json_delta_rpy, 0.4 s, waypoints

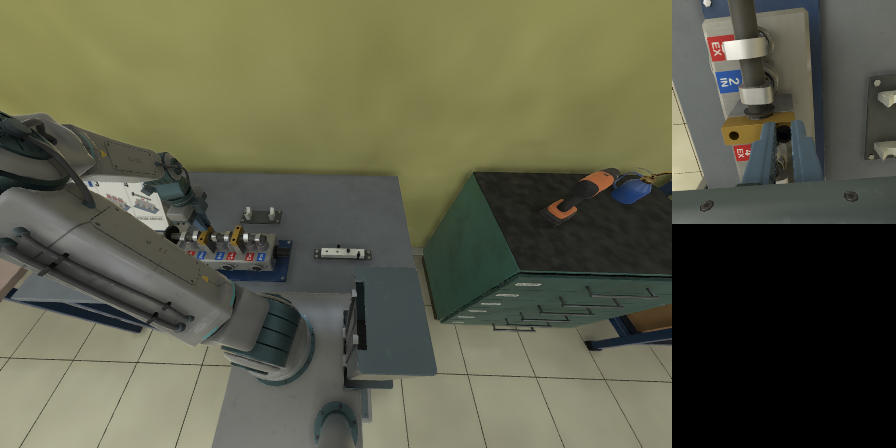R 350 -323 192, 0 0 -100, -3 -100 0, 12. Base. Head -89 54. Camera -74 77 766, 1 -58 -81, -100 -2 0

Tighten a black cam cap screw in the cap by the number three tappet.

{"arm": {"position": {"x": -0.9, "y": -1.0, "z": -0.1}, "rotation": {"roll": -0.2, "pitch": 0.1, "yaw": -55.5}, "grip": 0.00}, "base": {"forward": -0.1, "left": 0.0, "turn_left": 0.0}, "head": {"pan": 0.1, "tilt": 0.0}}
